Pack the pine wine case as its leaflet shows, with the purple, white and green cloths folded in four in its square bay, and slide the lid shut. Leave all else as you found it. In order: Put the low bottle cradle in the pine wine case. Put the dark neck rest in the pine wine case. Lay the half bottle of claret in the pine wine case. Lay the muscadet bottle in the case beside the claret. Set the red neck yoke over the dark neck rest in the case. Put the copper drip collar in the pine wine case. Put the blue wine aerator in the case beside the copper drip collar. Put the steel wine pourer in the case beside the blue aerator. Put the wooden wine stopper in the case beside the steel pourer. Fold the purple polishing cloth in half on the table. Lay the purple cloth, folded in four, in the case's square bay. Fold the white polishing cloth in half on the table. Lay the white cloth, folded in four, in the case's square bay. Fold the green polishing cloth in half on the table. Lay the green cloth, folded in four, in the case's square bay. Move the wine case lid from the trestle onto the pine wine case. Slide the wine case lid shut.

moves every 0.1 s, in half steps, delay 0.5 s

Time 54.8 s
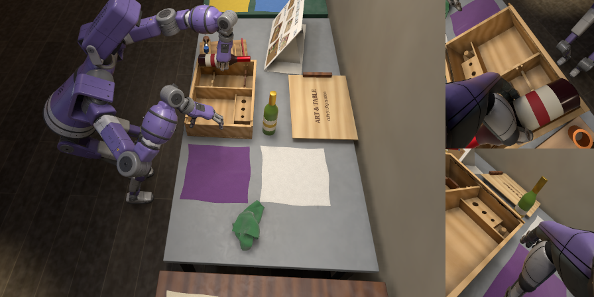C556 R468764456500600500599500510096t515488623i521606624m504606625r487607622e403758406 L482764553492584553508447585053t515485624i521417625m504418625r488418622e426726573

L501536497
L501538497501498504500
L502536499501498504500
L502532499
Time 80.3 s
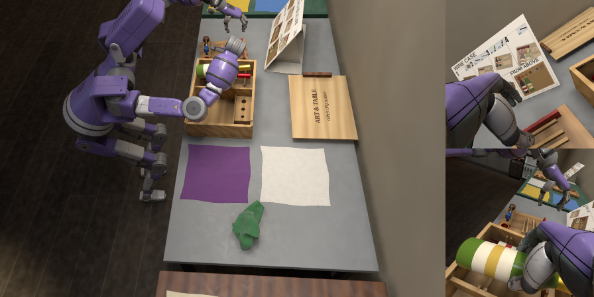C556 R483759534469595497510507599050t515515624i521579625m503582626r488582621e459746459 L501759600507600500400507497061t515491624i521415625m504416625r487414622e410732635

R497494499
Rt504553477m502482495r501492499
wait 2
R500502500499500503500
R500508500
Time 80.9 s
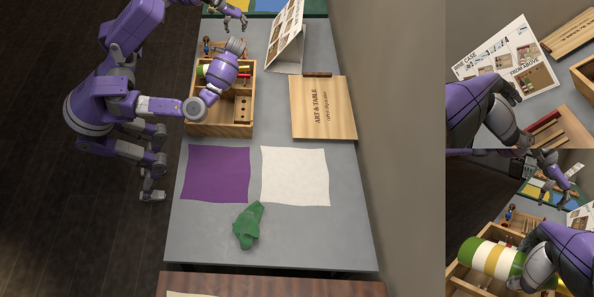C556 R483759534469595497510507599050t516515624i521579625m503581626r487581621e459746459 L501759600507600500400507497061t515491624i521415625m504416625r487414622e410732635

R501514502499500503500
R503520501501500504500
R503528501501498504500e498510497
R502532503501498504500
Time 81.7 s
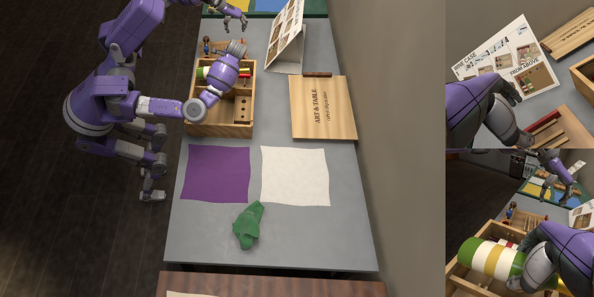C556 R483766534466594496509507599050t516515624i521579626m504581626r488581621e458749459 L501758600507600500400507497061t515491624i521415625m504416625r487414622e410732635

R500528500
R500522500
R500516500
R500512500
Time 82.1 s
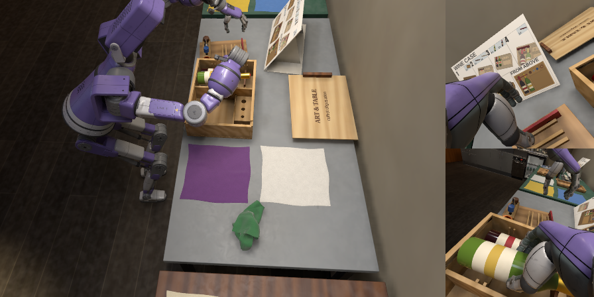C556 R483773535464593496508507599050t515515624i521579626m504581626r488582621e458753459 L501759600507600500400507497061t515491624i521415625m504416625r487414622e410732635

hold
hold
hold
R500498500
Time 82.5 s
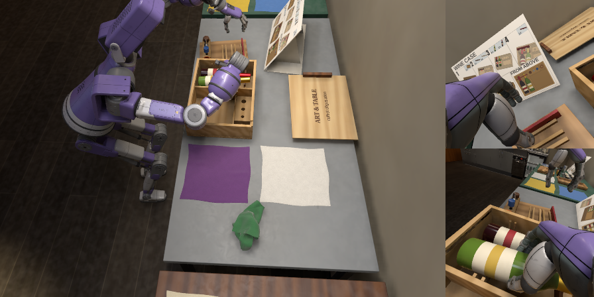C556 R483779535464593496508507599050t514515624i521579626m504582626r488582621e457757458 L501759600507600500400507497061t515491624i521415625m504416625r487414622e410732635

R500500500499500503500
R500504500
R500504500501500504500
R502506499
R502506499501500504500
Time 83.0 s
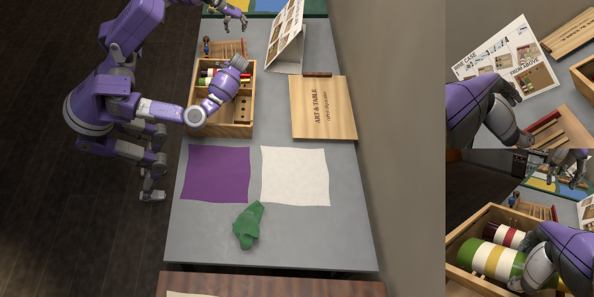C556 R484780535464593496508507599050t514515624i521579626m504582626r488582621e457757458 L501758600507600500400507497061t515491624i521415625m504416625r487414622e410732635

R502504499
R500502500
hold
hold
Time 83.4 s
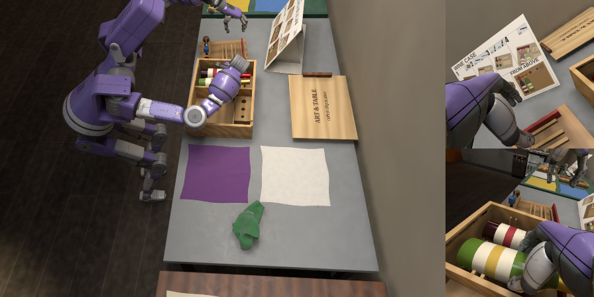C556 R484782534462593496508507599050t514515624i521579626m504582626r488582621e457758459 L501758600507600500400507497061t515491624i521415625m504416625r487414622e410732635

R500504500t502530493i499484497m500491498r500496500
Rt499500500i500499500m500499500r500499500
Rt500499500i500501500m500501500r500501500
R500504500t500499500i500502500m500502500r500502500
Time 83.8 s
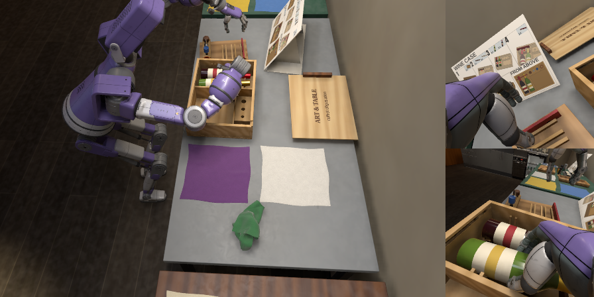C556 R484782534461592497508507599050t514515624i521579626m505581626r488582621e457759459 L501758600507600500400507497061t515491624i521415625m504416625r487414622e410732635

Rt500497500i500504500m500504500r500503500
Rt500495500i500504500m500506500r500504500
Rt500489499i500505500m500510500r500507500
Ri500502500m499511500r500508500
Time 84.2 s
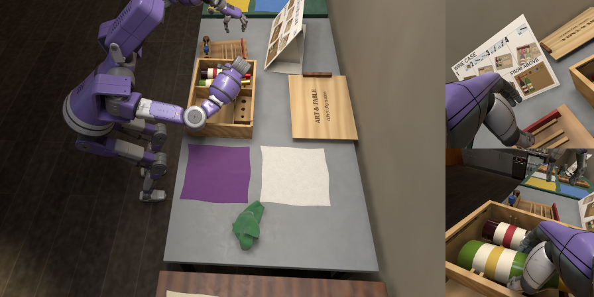C556 R484782535461592497508507599050t514515625i521579626m505581626r488582621e457759459 L501758600507600500400507497061t515491624i521415625m504416625r487414622e410732635

Ri500499500m499511500r500508500
Ri500497500m499511499r500507500
Rt500489500m499511499r500507500
Rt500488500m498512499r500508499
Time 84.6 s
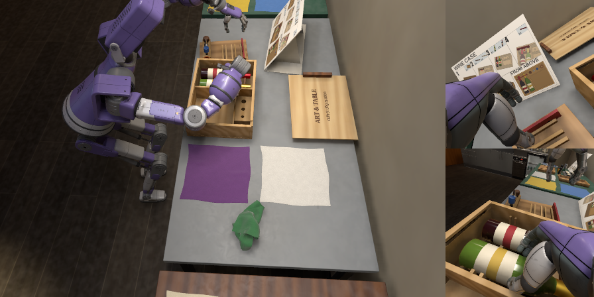C556 R484782535461592497508507599052t515516624i521583626m505582625r488585621e457759459 L501758600507600500400507497061t515491624i521415625m504416625r487414622e410732635

Rt500487500m498512500
Rt500486500m498512500r499508499
Rt500485500m498512500
R500502500t500484500m498513500
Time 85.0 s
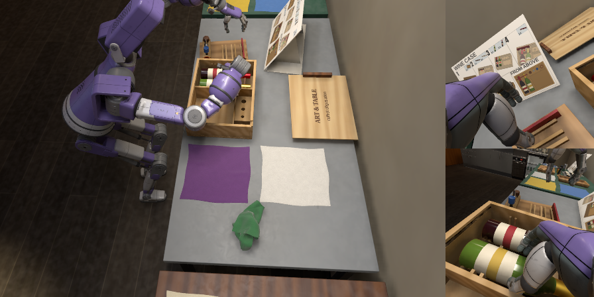C556 R484782534461592497508506599052t515516624i521582626m505585625r488588622e457758459 L501758600507600500400507497061t515491624i521415625m504416625r487414622e410732635

R500490500r499508500
R500472500t501484500m498512500
R499452498t501485499
R496434493m500499500r501500500
R492420488t500500499m502490501r501493500e505454497
R491416479499504498500t499510500m502488500r501491500e502454484
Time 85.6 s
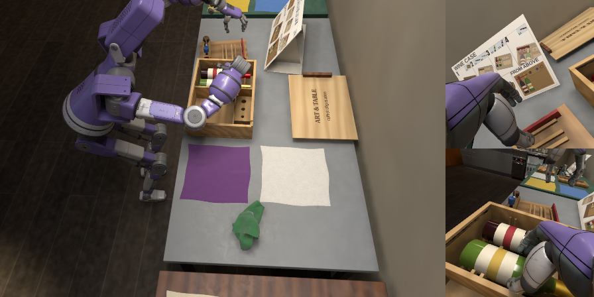C556 R484781535461592497508506599058t515513625i521582626m503591625r487590621e457758459 L501758600507600500400507497061t515491624i521415625m504416625r487414622e410732635

R492424462498512497500t499512501m501489500r500491500e496458462
R495446448497520495500t500505501m500499500r500498500e490474445
R496474440496528493500t500504500m500496500r500496500
R501492440496530493500t500503500i500498500m500499500r500497500
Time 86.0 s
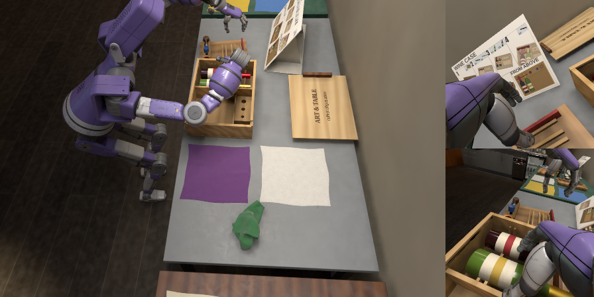C556 R483767533461592496508507599074t516500624i521582626m503595625r488594622e458751460 L501758600507600500400507497061t515491624i521415625m504416625r487414622e410732635

R501500440496530493500t501513499i500492499m500495499
R501500440493530493500t500501500i501500500m500499500
R501500440493530493500t500497500i500503500m500499500
R501500440494530492500
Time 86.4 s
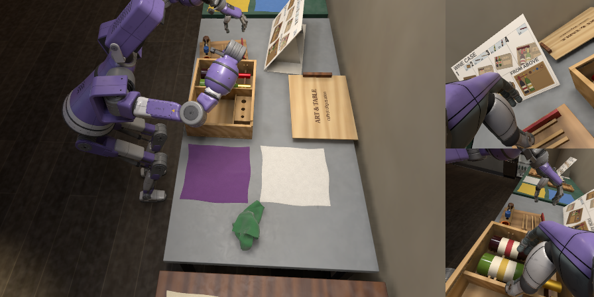C556 R482756523465594500522509597060t515510625i521582626m504587626r488586622e456745449 L501758600507600500400507497061t515491624i521415625m504416625r487414622e410732635

R501500440494530492500
R501500440494530492500i500501500
R499500441494530492500
R501500440494530492500
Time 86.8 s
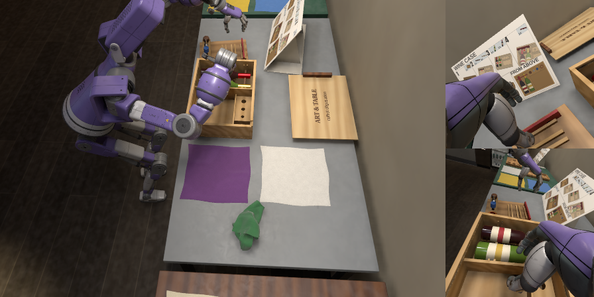C556 R482755510471596503545511589052t515514624i521580625m504583625r488583622e450745435 L501758600507600500400507497061t515491624i521415625m504416625r487414622e410732635

R502500441494530494500e460486454
R500500442494530494500i500501500r500501500e460486457
R499498441494530492500e459492460
R500498442494530492500e463498467
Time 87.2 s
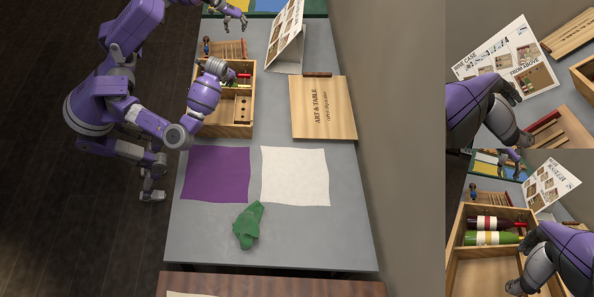C556 R482756497478597505565510576057t515511624i521582625m504583625r488583622e443745423 L501758600507600500400507497061t515491624i521415625m504416625r487414622e410732635

R502498441494530492500
R500500442493530493500t500499500i500501500m500501500
R501500440493530493500
R499500441494530492500
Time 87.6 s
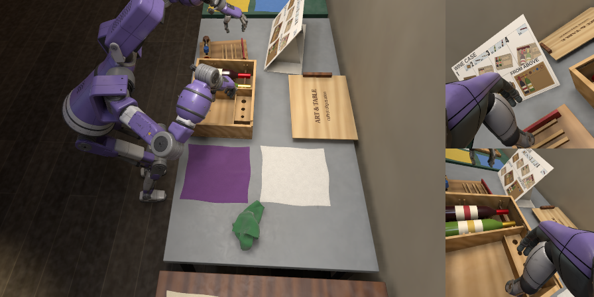C556 R483755482486599506583509556057t515511624i521583625m504583625r488584622e434743413 L501759600507600500400507497061t515491624i521415625m504416625r487414622e410731635

R499500441494530492500
R500500445496528493500t500499500r500501500
R501500454494524494500
R500500464495520496500
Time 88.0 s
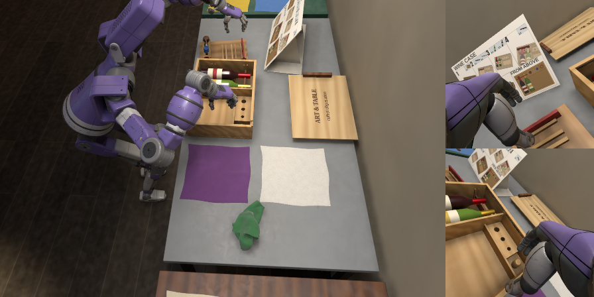C556 R483755471492600504592506538058t515510624i521584625m504584625r488584622e425742407 L501758600507600500400507497061t515491624i521415625m504416625r487414622e410732635

R499500474498514497500
R501500483498508497500
hold
hold
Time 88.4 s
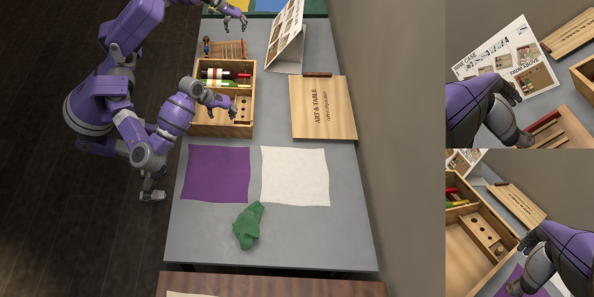C556 R483755459498600501599502517059t515510624i521584625m504584625r488585622e418742402 L501758600507600500400507497061t515491624i521415625m504416625r487414622e410732635

hold
hold
hold
Lt500502500i501497500m500499500r500502499
